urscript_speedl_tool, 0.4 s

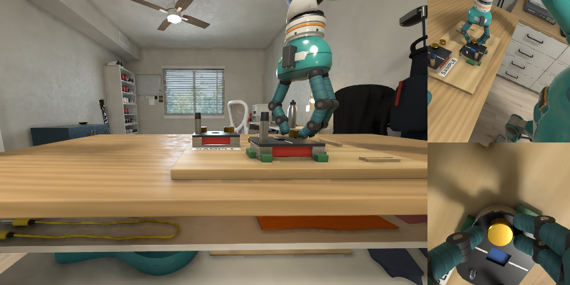R 154 25 313, 0 100 1, 54 1 -84, 27, tips 0 -23 145, 12 21 146, -12 22 147. L -222 -235 165, 88 46 12, 27 -27 -93, 126, tips 0 75 145, 12 -74 147, -12 -74 147. Base. Camera 87, 0 17 99, 100 0 0

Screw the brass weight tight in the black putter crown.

speedl(in_tool([-0.002, 0.002, 0.000, -0.01, 0.00, -2.09]), a=5) # right
rq_move(199) # right
set_thumb([0.000, 0.000, 0.000]) # right
set_index([0.000, 0.000, 0.000]) # right
set_middle([0.000, 0.000, 0.000]) # right
speedl(in_tool([0.000, 0.000, 0.000, 0.00, 0.00, 0.00]), a=5) # left
rq_move(0) # left
set_thumb([0.000, 0.000, 0.000]) # left
set_index([0.000, 0.000, 0.000]) # left
set_middle([0.000, 0.000, 0.000]) # left
set_base([0.000, 0.000, 0.000])
